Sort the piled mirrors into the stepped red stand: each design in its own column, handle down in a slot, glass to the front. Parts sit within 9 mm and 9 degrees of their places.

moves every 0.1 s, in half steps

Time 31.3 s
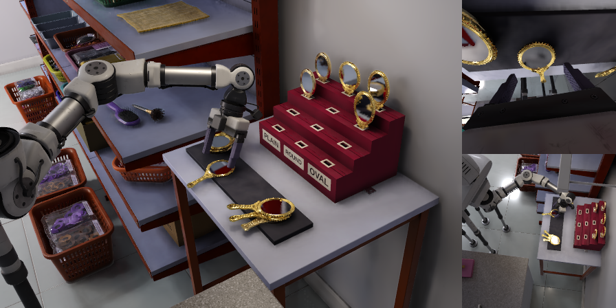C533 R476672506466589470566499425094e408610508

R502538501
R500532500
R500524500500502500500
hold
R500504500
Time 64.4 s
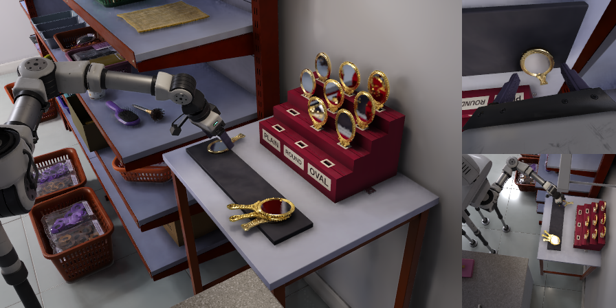C533 R477676537535589529435500576083e369607513

R500522500
R501512498
hold
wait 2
R500500500500500500492
hold
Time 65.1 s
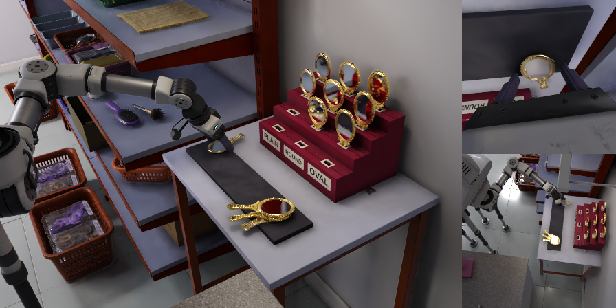C533 R477678537535589529435500576083e369609514

hold
R500500500500500500492
hold
R500500500500500500492
hold
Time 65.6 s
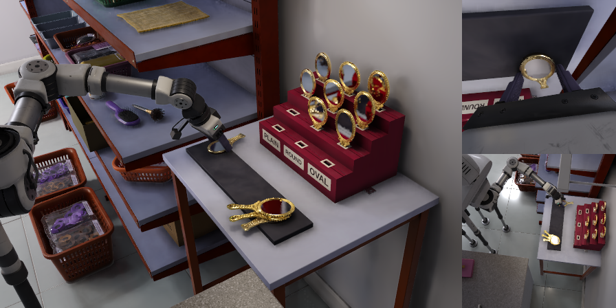C533 R477678537535589529435500576066e369609514

hold
hold
R500500500500500500492
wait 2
R500482500
R502460501500498500500
R506432500496486492500
R513414498491470484500
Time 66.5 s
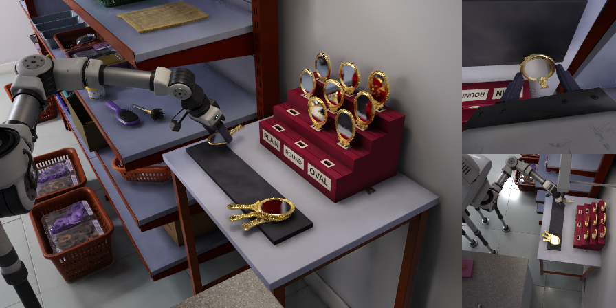C533 R478669537536588530431504572066e368606513

R520414499483448470500
R524428498475432459500
R527442497468424452500
R531448496465424451500
R536452496463426450500
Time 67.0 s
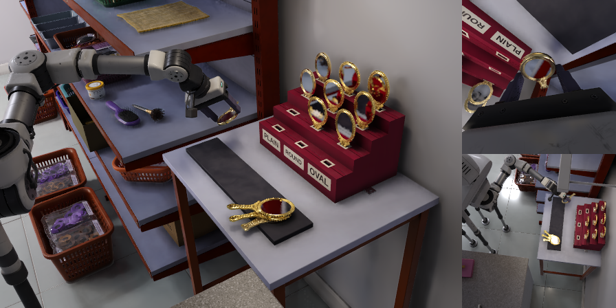C533 R485652536548580535413546514066e367602512

R538456495462426448500
R538460495460428447500
R543460494456432446500
R545464493452434446500
R548466492450436445500
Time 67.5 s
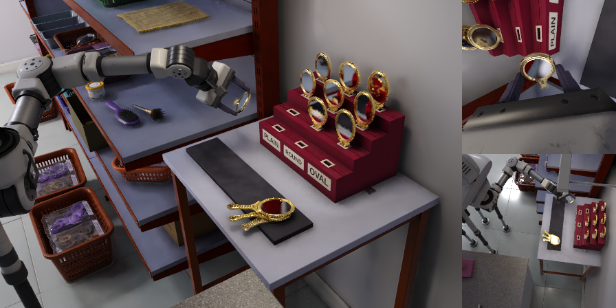C533 R496642534561569539455571446066e370607513

R549468494450438445500
R549470494448440443500
R551470495445442441500
R553472496443446441500
R558474500440450442500
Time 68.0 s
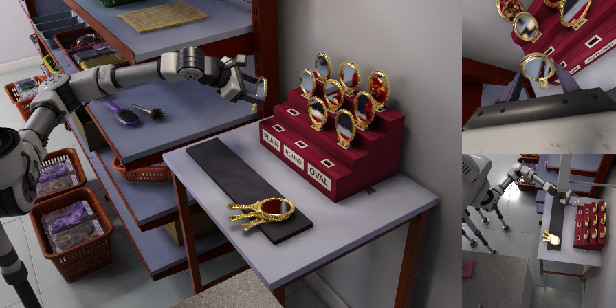C533 R509634533572555543524539411066e378620516

R564476504442454443500
R580480514453464455500
R591486520469476469500
R577496522485488484500
R552502521
